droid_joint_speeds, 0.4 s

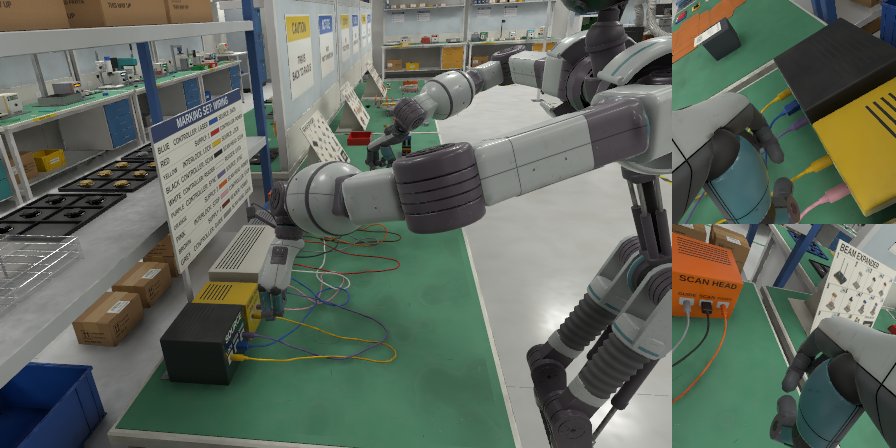R joints 109 83 -107 122 44 -74 93, 585 -496 155, 0 1 -100, 73 -68 -1, 0, tips 25 43 131, 28 71 133, 8 54 91. L joints 102 35 -104 84 65 -92 144, 790 236 72, 7 -15 -99, -2 -99 15, 10, tips 24 -37 133, 26 -80 135, 8 -55 92. Torso joints 510. Base. Camera 508 1110 675, 14 -90 -40, -99 -13 -5

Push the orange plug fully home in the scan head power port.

[-0.08, -0.76, 0.01, -0.79, 0.40, -0.62, 1.08, 0.95, 0.000, 0.000, 0.000, 0.000, 0.000, 0.000, 0.000, 0.000, 0.000, 0.20, 0.31, -0.22, 0.73, -0.18, -0.27, -0.08, 0.92, 0.000, 0.000, 0.000, 0.000, 0.000, 0.000, 0.000, 0.000, 0.000, -0.004, 0.000, 0.000, 0.000]
